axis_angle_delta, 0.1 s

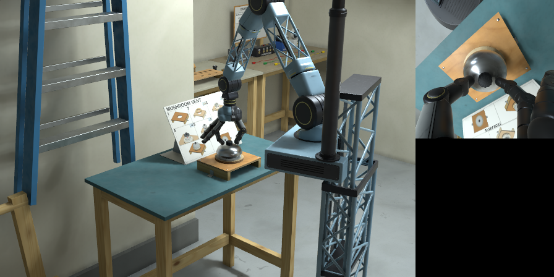R 548 -238 1003, 0 0 -100, 84 55 0, 45, tips 0 -35 175, 30 123 158, 0 33 178, -30 125 157. Camera -635 2193 1989, 44 -83 -34, -88 -47 0

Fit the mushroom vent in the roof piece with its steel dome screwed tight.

position: 0.0 0.1 0.0; rotation: 0.00 0.00 1.00 25.7; gripper: 4.4; thumb: 0.0 0.0 0.0; index: 0.0 0.2 -0.2; middle: 0.0 0.0 0.0; ring: 0.0 -0.1 0.1
